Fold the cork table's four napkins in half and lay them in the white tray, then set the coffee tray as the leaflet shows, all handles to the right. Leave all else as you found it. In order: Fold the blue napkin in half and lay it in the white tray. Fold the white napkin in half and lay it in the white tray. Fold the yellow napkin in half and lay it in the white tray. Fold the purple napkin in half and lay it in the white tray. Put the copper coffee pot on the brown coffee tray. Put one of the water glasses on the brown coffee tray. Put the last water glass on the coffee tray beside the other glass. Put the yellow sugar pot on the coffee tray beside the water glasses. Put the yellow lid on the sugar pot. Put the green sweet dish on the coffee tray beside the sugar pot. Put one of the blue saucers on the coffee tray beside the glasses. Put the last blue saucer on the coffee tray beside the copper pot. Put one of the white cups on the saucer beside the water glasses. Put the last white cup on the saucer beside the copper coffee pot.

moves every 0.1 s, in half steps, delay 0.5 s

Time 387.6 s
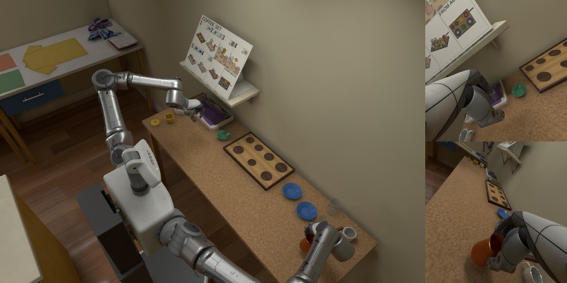C548 R599814394499600506489494599045t513519634i526579635m506580635r489546560e543748309 L474788556506600506427508433013t515470634i516428636m507453580r489456572e367719544

R479496561502522498500t499518497
R478496563502520498500t499518497
R477496561502520500500t499518497
R479496561502520500500t499518497
R479496561502520498500t499518497
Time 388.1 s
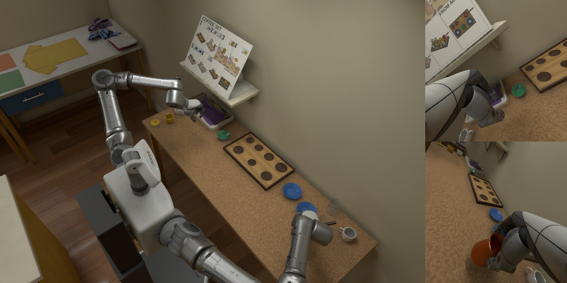C548 R592813409500600506513494599045t513519634i526579635m506580635r489546560e543748309 L474788556506600506427508433013t515470634i516428636m507453580r489456572e367719544

R479496561502520498500t499518497
R479496561500522498500t499518497
R479498561500522500500t499518497
R479498561502520500500t499517497m501491498
R479496561502520498500t499517497
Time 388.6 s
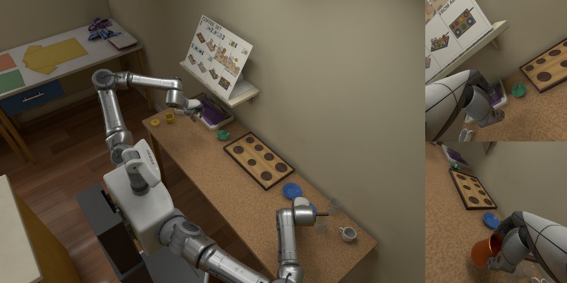C548 R588813425501600506532494594045t513519634i526579635m506580635r489546560e549753316 L474788557506600506427508433013t515470634i516428636m507453580r489456572e367719544

R479496561500520498500t499518497
R479496559500520500500t499518497i499491499e527524574
R479496559500520500500t499518497
R479496559500520498500t499518497
R481498561500520498500t499518497
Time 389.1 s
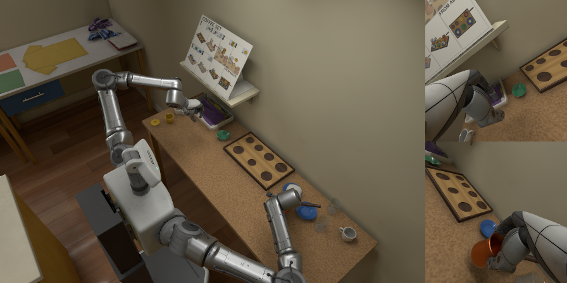C548 R583813442503600506550493586045t513518634i526579635m507580635r489546560e557763328 L474788557506600506427508432013t515470634i516428636m507453580r489456572e367719544

R486496562500520500500t499518497
R491496561500518500500t499518497
R502498561500516498500t499518497
R510498559502516498500t499518497
R515498558502516498500t499518497
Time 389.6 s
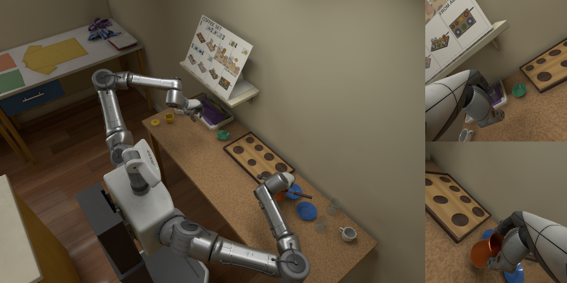C548 R578813459504600505566494575045t513518634i526579635m508580636r489546560e564771348 L474788557506600506427508432013t515470634i516428636m507453580r489456572e367719544

R518498560500516500500t499518497
R518498560500514500500t499518497
R517496558502514498500t499518497e492498573
R517498556502514498500t499518497e489496571
R517496558502516498500t499518497e486498572
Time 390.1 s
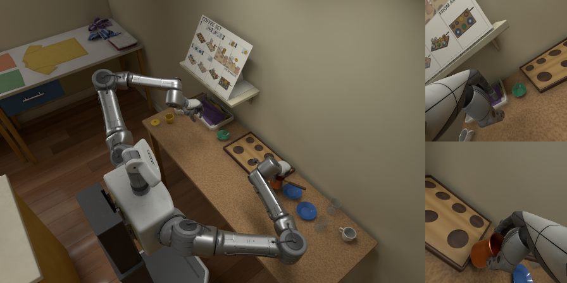C548 R578813476505600504578494562045t513518634i526578635m508580636r489546560e567775369 L474788557506600506427508432013t515470634i516428636m507453580r489456572e367719544

R519498557500516498500t499518497m499491497
R519500557500518500500t499518497
R517508548502514500500t499518497
R515518534t499518497
R512522520502502498500t499518497
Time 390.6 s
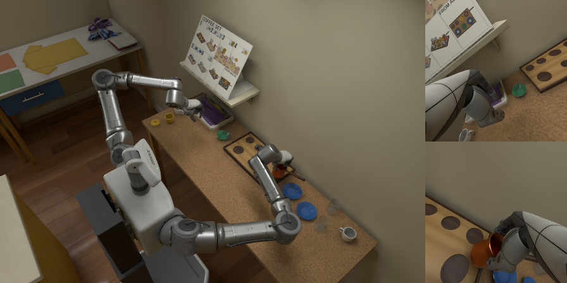C548 R583813493505600504586494551045t513518634i526578635m508580636r489546560e565776389 L474788557506600506427508432013t515470634i516428636m507453580r489456572e367719544

R509522506t499518497
R504514501t499518497
R502504498t499518497
Rt499518497
Rt499518497
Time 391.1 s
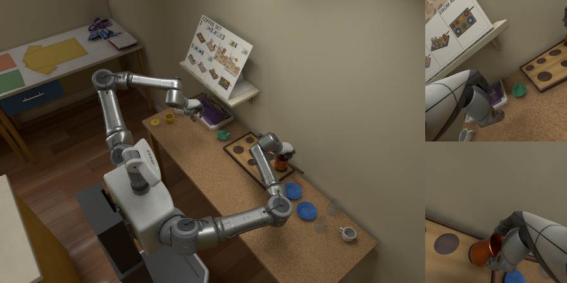C548 R588816507505600502592494539044t513518634i526578635m507580635r489546560e560776406 L474788557506600506427508432013t515470634i516428636m507453580r489456572e367719544

Rt499518497
Rt499518497
Rt499518497
Rt499518497
Rt499518497
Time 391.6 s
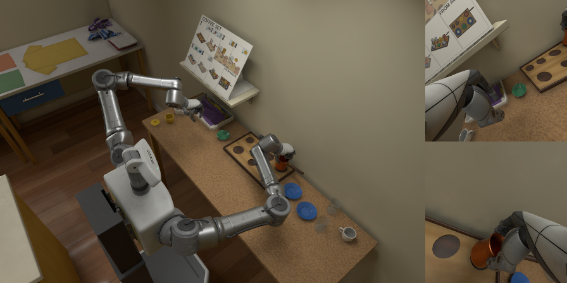C548 R589819509506600503592494539044t513518634i526578635m507580635r489546560e559779407 L474788557506600506427508433013t515470634i516428636m507453580r489456572e367719544

R501496496t499518497
R503496493t499518497
Rt499518497
Rt499518497
Rt499518497
Rt499518497
R500498498498500498500t499518497
R500500500495500497500t499518497
R498502500491500498500t499518497
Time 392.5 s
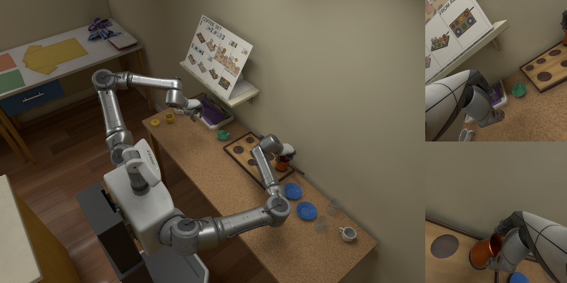C548 R590819508506600503592494539044t513518634i526578635m507580635r489546560e559779406 L474788557506600506427508433013t515470634i516428636m507453580r489456572e367719544

R498504500489500496500t499518497
R500504502489500494500t499518497
R500504502487500494500t499518497
R500502500489500496500t499518497
R498500500t499518497
R498498498498500498500t499518497
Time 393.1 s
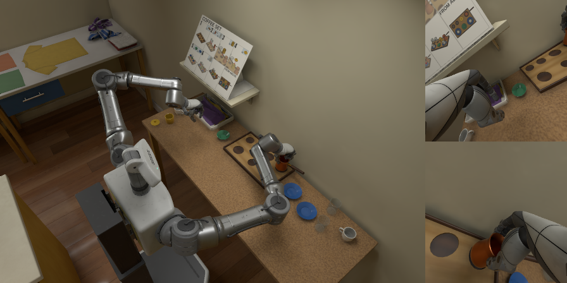C548 R590820508507600498592494539044t513518634i526578635m507580635r489546560e559778409 L474788557506600506427508432013t515470634i516428636m507453580r489456572e367719544

Rt499518497
Rt499518497
Rt499518497
Rt499518497
R499498496t499518497
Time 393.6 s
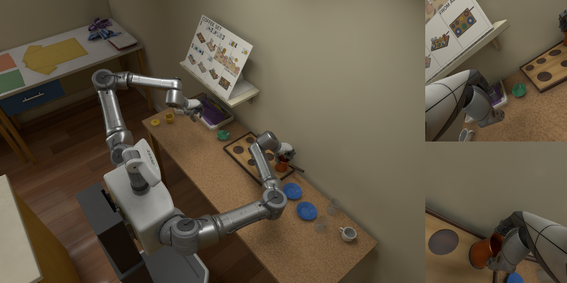C548 R590822509510599490592494540044t513518634i526578635m507580635r489546560e557777414 L474788557506600506427508432013t515470634i516428636m507453580r489456572e367719544

R499500496t499518497
R499502496t499518497
R499502496t499518497
R499502496t499518497
R500500498t499518497e497496507
R500502498t499518497e497496507
Rt499518497
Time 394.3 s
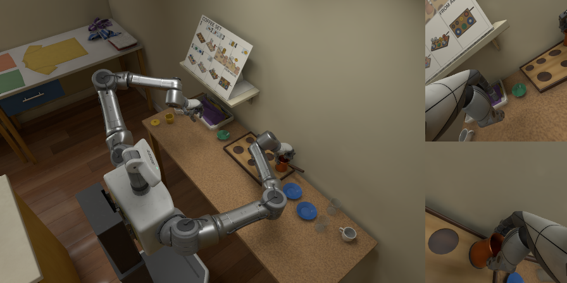C548 R590822509511599489592494540044t513518634i526578635m507580635r489546560e556777414 L474788557506600506427508433013t515470634i516428636m507453580r489456572e367719544

R499500496t499518497
Rt499518497
Rt499518497
Rt499518497
R499500496t499514498i499493499m500493498
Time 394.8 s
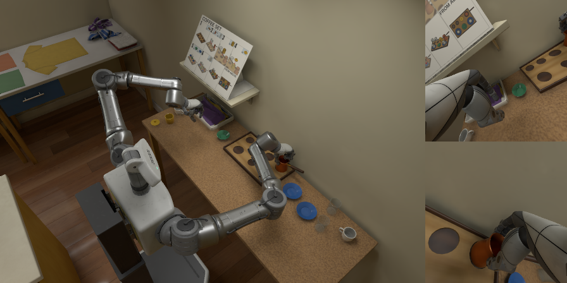C548 R590824509511599489592494540044t513518634i526578635m507579635r489546560e556777414 L474788557506600506427508432013t515470634i516428636m507453580r489456572e367719544

Rt499505499i500497499m500497499
R497500494502500498500t500499500i500501500m500501500
hold
R495498495502498498500i500501500m500501500
Rt500499500i500501500
R495498497502500498500t500497500i500502500m500502500
R495498497502500498500t499495500i500508500m500507500r500499503
R495498497502500498500t499493500i500511500m500510500r500499506
R497498494502500498500t499491500i500511500m500511500r500499506
R497500494502500498500t499491500i499509500m500509500r500499506
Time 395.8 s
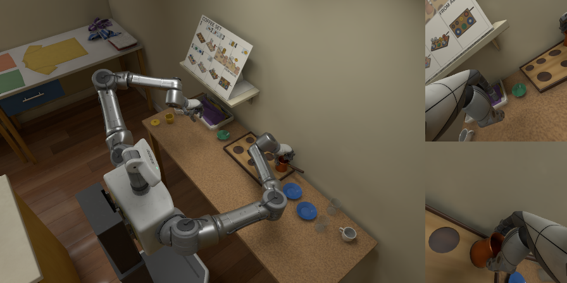C548 R589824509512599490591493540048t513517634i526580636m507581635r489546560e557778413 L474788557506600506427508433013t515470634i516428636m507453580r489456572e367719544

Rt499495500r500499505
Rt500499500i500503500r500499504
hold
hold
R500484498
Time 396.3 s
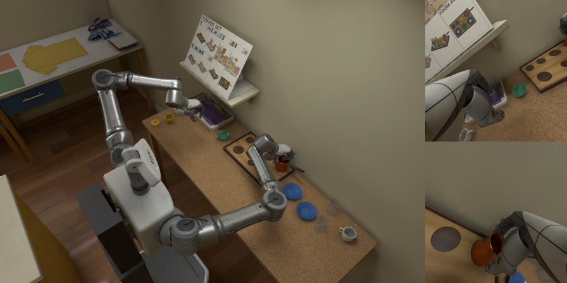C548 R589824509515599491591490540067t512509634i526592636m507592636r489545566e557778412 L474788557506600506427508433013t515470634i516428636m507453580r489456572e367719544

R499468496
R499454494
R498448490500498500500
R500448478500490500500
R499456465500480500500e522476457
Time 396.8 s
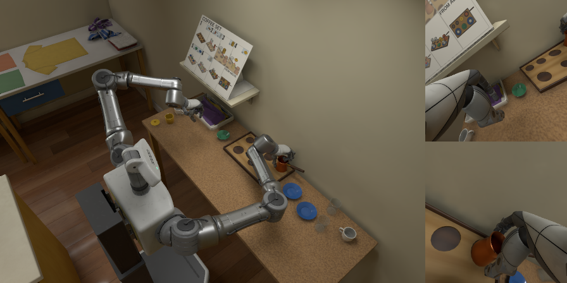C548 R588824508515598491591490540077t511505634i526597636m507597635r489544571e557778412 L474788557506600506427508433013t515470634i516428636m507453580r489456572e367719544

R499464453500474500500e527478438
R500468447500470500500e525484432
R499468445498470502500e522482426
R501468445498470502500
R505472444500470500500
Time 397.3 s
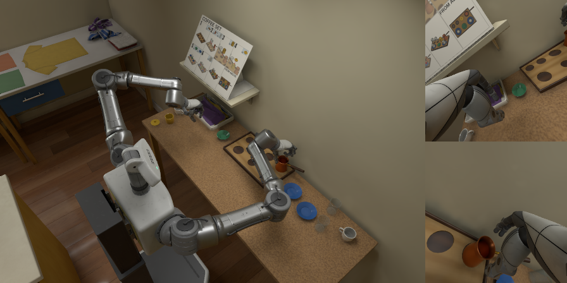C548 R588812506516598493589489545077t511505634i526597636m507597635r489544571e559773409 L474788557506600506427508433013t515470634i516428636m507453580r489456572e367719544

R512474445500468500500
R522484447498470502500
R533492449496470501500
R541496449496470499500
R543498449496470499500
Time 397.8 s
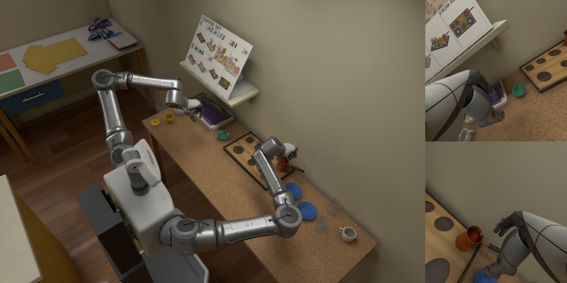C548 R588803492518598496573489568077t511505634i526597636m507597635r489544571e566768390 L474788557506600506427508433013t515470634i516428636m507453580r489456572e367719544

R543496449496470501500
R541496449498470500500
R541498449498470498500e496482458 Le506496501
R543498449496472499500
R543496449496472499500
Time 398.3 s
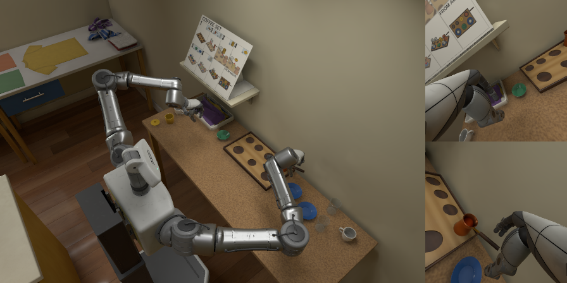C548 R596800479519598499550491586077t511505634i526597636m507597635r489544571e567764370 L474788557506600506427508433013t515470634i516428636m507453580r489456572e367719544

R541498451496470499500
R540498454498470498500
R542500455498470498500
R547510458495472497500
R552516461497472496500
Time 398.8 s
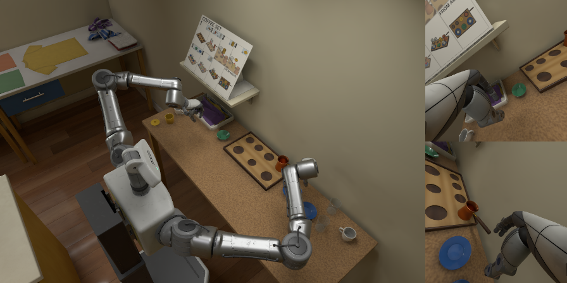C548 R608800466520598501524494597077t511505634i526597636m507597635r489544571e566760357 L474788557506600506427508433013t515470634i516428636m507453580r489456572e367719544

R554522465497472496500
R555522467497474496500
R555522467497474494500
R553522467497472494500
R545520471499476496500
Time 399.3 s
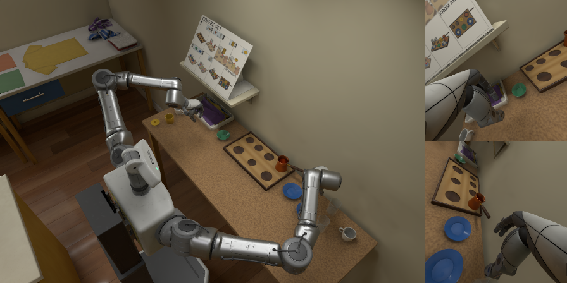C548 R620802454522598504497497600077t511505634i526597636m507597635r489544571e565759353 L474788557506600506427508433013t515470634i516428636m507453580r489456572e367719544

R538516476499480496500
R529512480497484496500
R520508486497490496500
R509502492
hold
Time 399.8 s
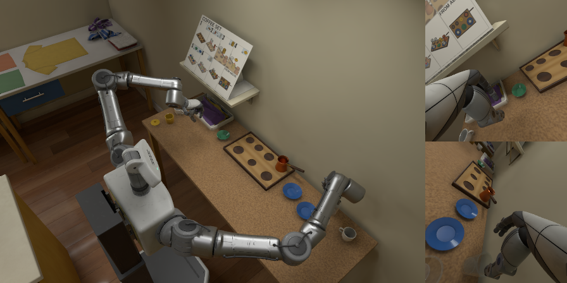C548 R635808445523597508471499596077t511505634i526597636m507597635r489544571e567764361 L474788557506600506427508433013t515470634i516428636m507453580r489456572e367719544

R497496496500500500500
hold
hold
hold
hold
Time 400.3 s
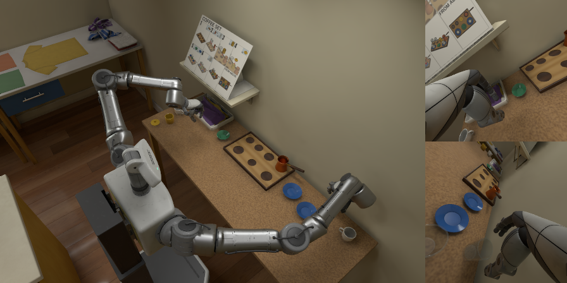C548 R641811442524597510461500592077t511505634i526597636m507597635r489544571e567765370 L474788557506600506427508433013t515470634i516428636m507453580r489456572e367719544

R496498499
hold
R496498499
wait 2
R498504498t500502500i500499500m500498500
R498512498t500501500i500501500m499500500
R496522499t500506500i500498500m500497500r500500499
R496526499t500501500i500499500m500499500r500499500e499506506
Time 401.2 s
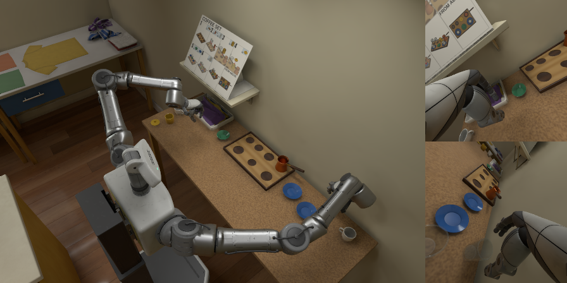C548 R641811442524597510461500592077t511505634i526597636m507597635r489544571e567765370 L474788557506600506427508433013t515470634i516428636m507453580r489456572e367719544

R496528499t500501500i500501500e500506508
R497528496t500507500i500497500m500496500r500500499e500516512
R495532497t500500499i500499500m500499500r500501500e500520510
R496530499t500501500m500499500
R498520498500500498500t499496500i500499500m500501500r500500501
R498512498
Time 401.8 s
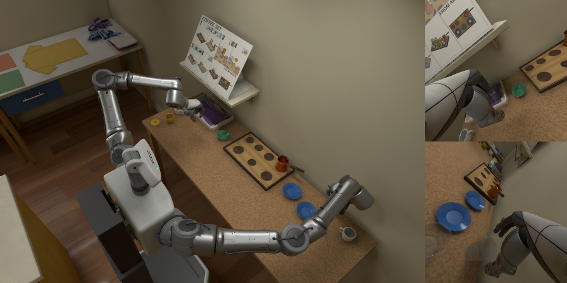C548 R641816442524597510461500592071t512508634i526596636m507595636r489543571e567766370 L474788557506600506427508433013t515470634i516428636m507453580r489456572e367719544

hold
R496500499
hold
hold
Rt501504500i500497500m500496500
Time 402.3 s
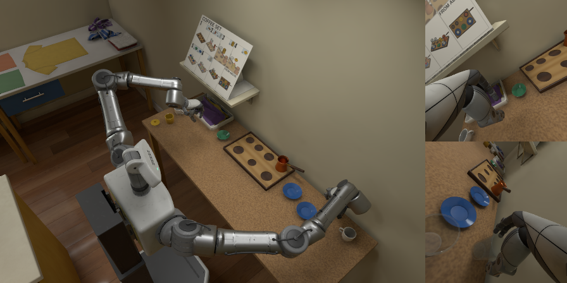C548 R641824441524597510461500592069t512509634i526595636m507593636r489544571e567770370 L474788557506600506427508433013t515470634i516428636m507453580r489456572e367719544

Rt501505500i500496500m500495500
Rt501505500i500496500m500495500
Rt501505500i500496500m500495500
Ri500496500m500495500
Rt501504500i500495500m500495500
Rt501504500i500495500m500495500
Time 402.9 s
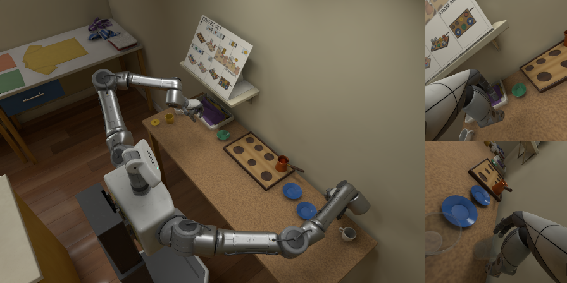C548 R641824441524596510461500592066t512510634i526592636m507592636r489544571e567771370 L474788557506600506427508433013t515470634i516428636m507453580r489456572e367719544

Rt501504500i500495500m500494500
Rt501504500i500494500m500500499
Rt500499500i500494500m500501499
Rt500501500i500499500m500498500
Rt500506499i499497499m500495499r500500499
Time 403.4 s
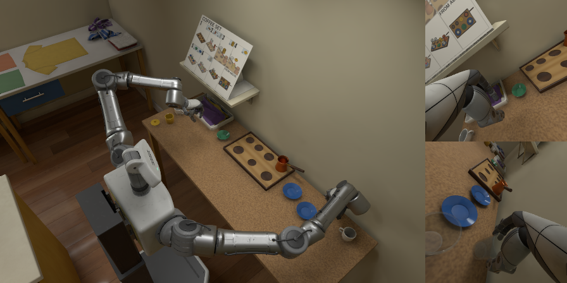C548 R641824441524596510461500592052t513517634i526585636m507584636r489544571e567771370 L474788557506600506427508433013t515470634i516428636m507453580r489456572e367719544

Rt501513499i499495499m500493499r500500497
Rt501516498i499493499m500492498r500500497
Rt501515498r500500497
Rt501515497i499492498m500491498r500500497
Rt501515497r500500497
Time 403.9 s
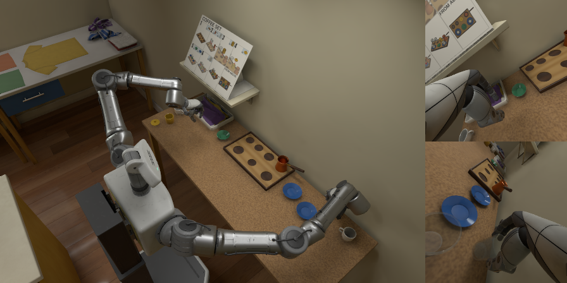C548 R641824441524596510461500592048t513517634i526581636m507582635r489544571e567771370 L474788557506600506427508433013t515470634i516428636m507453580r489456572e367719544

Rt501515498i499493499r500500497
Rt501516498r500501497
R498490498t501516498m499492498r500501497
R498476498t501516498r500501497
R490462502t501515498r500501498
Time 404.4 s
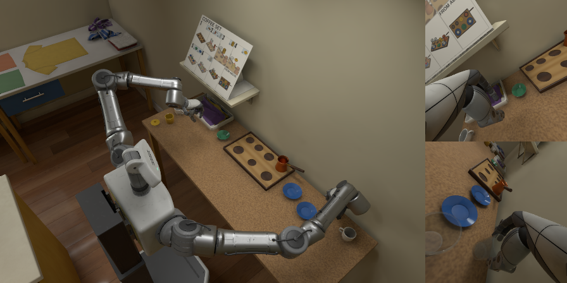C548 R641824441524596510461500592045t513519634i525580635m507581635r489544566e567771370 L474788557506600506427508433013t515470634i516428636m507453580r489456572e367719544

R477452507t501515497m500492498
R462456512500504500500t501515497r500502499
R443474521500508500500t501515497
R432488528500510502500t501515498i500493499
R428494528502510502500t501515498e497494462
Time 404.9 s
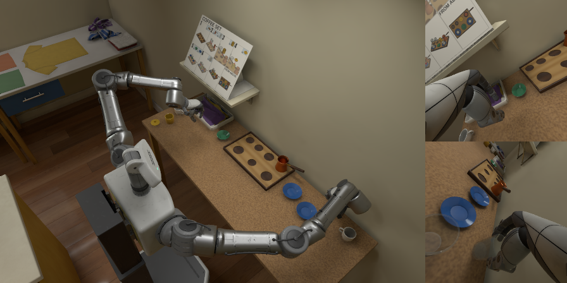C548 R641822441524597510461500592045t513519634i525580636m506581635r489545561e567770370 L474788557506600506427508433013t515470634i516428636m507453580r489456572e367719544

R428496528502510502500t500515498e496492468
R428498528502510502500t500515498e495496473
R428498528500510502500t500516498e497494482
R428498528500510500500t500516497
R430496530502510500500t500516497
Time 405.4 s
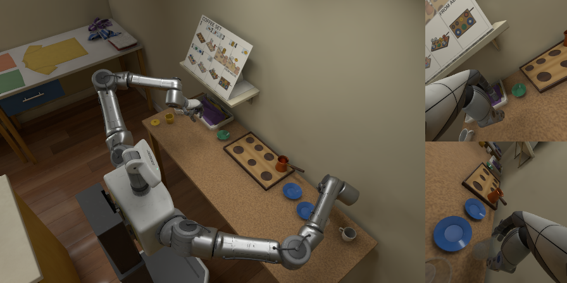C548 R628814447525597508467501594045t513519634i526580636m507581635r489547560e566767359 L474788557506600506427508433013t515470634i516428636m507453580r489456572e367719544

R430496530502510502500t500515497
R428498530500510502500t500515498
R431498532500510500500t500515498
R434498535500508500500t500515498
R437498543502506500500t500516497
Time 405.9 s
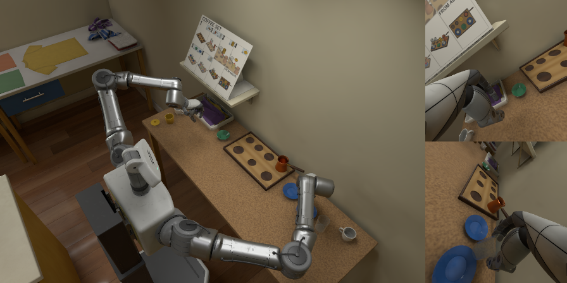C548 R609814455526597506477501597045t513519634i526580636m507581635r489547560e565764351 L474788557506600506427508433013t515470634i516428636m507453580r489456572e367718544

R442498548502504500500t500516497
R449498553t500516497e508506553
R452498556500502502500t500515498
R452496558t500515498
R454496558t500515498
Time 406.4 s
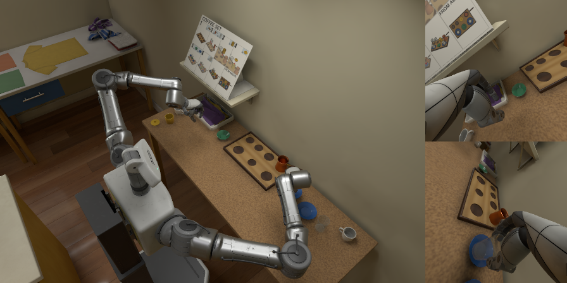C548 R591814465526597503485500599045t513519634i526580636m507581635r489547560e565765352 L474788557506600506427508433013t515470634i516428636m507453580r489456572e367718544

R454498558500502498500t500516497
R454498558t500516497
R454496558502502500500t500516497
R454496558t500515498
R454498558t500515498
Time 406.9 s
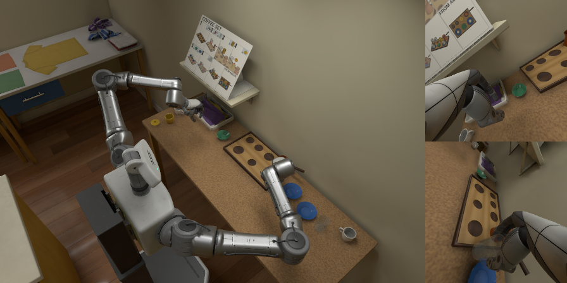C548 R578814481525597503488500599045t513519634i526580636m507581635r489547560e567767364 L474788557506600506427508432013t515470634i516428636m507453580r489456572e367719544

R454498558500502500500t500515498
R454498556t500516497
R457498559t500516497
R463496562t500516497
R472496565t500515497e477496570
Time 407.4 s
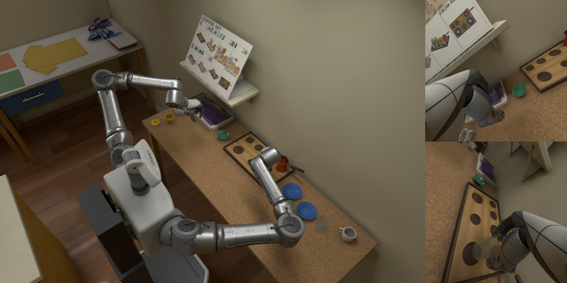C548 R566814497525597503489500599045t513519634i526580636m507581635r489547560e567771381 L474788557506600506427508432013t515470634i516428636m507453580r489456572e367719544

R481498569t500515498
R487498570t500515498
R489500569502498498500t500515498
R491496571t500516497i499493499
R491496571502496500500t500516497
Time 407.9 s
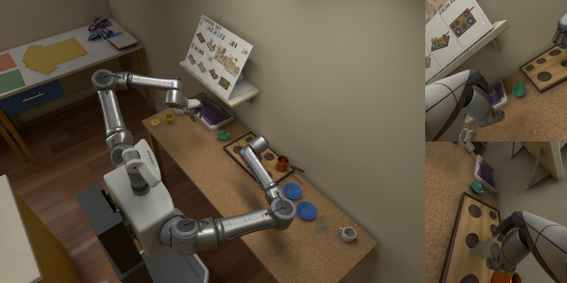C548 R555814514525597502490501600045t513519634i526580636m507581635r489547560e563772400 L474788557506600506427508432013t515470634i516428636m507453580r489456572e367719544

R491496571t500516497
R491498571t500515497
R491498571504498497500t500515497
R491498571504496497500t500515498
R494502564t500515498
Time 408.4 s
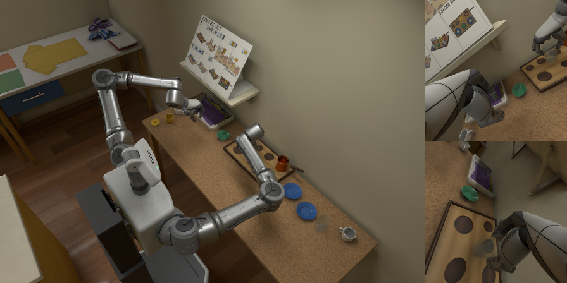C548 R552815535525597502489501599045t513519634i526580636m507581635r489547560e554771419 L474788557506600506427508432013t515470634i516428636m507453580r489456572e367718544

R494508554t500515498
R496514533t500516497
R498518513t500516497
R502516498t500516497
Rt500515498
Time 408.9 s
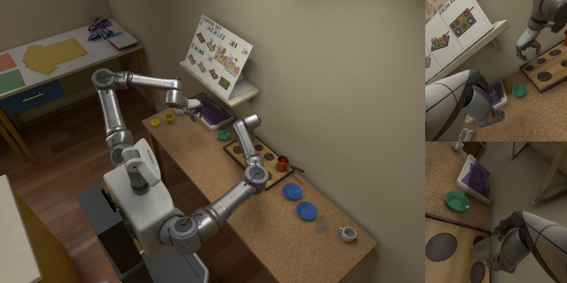C548 R550815555525597503486501599045t513519634i526580636m507581635r489547560e540769439 L474788557506600506427508432013t515470634i516428636m507453580r489456572e367718544

R499498496t500515498
Rt500515498
Rt500516497m500492498
Rt500516497
Rt500516497
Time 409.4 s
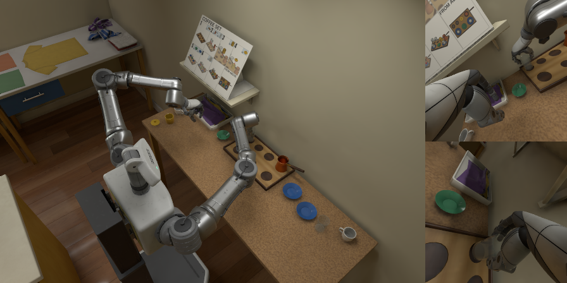C548 R550820562526597503486500599045t513519634i526580636m507581635r489547560e530770448 L474788557506600506427508433013t515470634i516428636m507453580r489456572e368718544

Rt500515497
R499498494t500515498
R500496492t500515498
Rt500515498
R501496494t500516497
Rt500516497
Rt500516497
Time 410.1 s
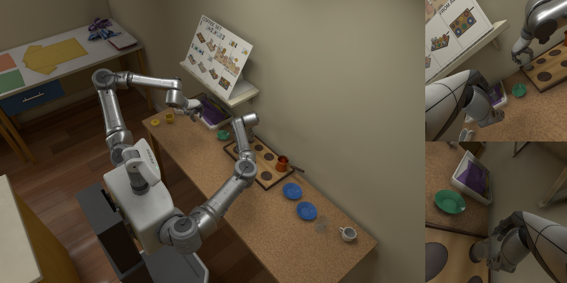C548 R550820562526597504486500599045t513519634i526580636m507581635r489547560e530771448 L474788557506600506427508432013t515470634i516428636m507453580r489456572e367718544

Rt500515498
R499500494t500515498
R498502492t500515497
R498502492t500516497
R497500493t500516497
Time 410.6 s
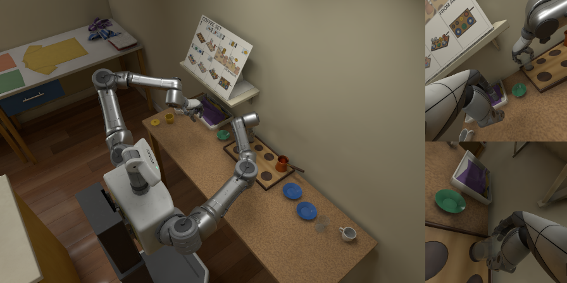C548 R550820561526597504486500599045t513519634i526580636m507581635r489547560e530771447 L474788557506600506427508433013t515470634i516428636m507453580r489456572e367718544

R497502494t500515498
R497502494t500515498
R497502494t500515497
R499502496t500516497
R499502496t500516497
Rt500515498
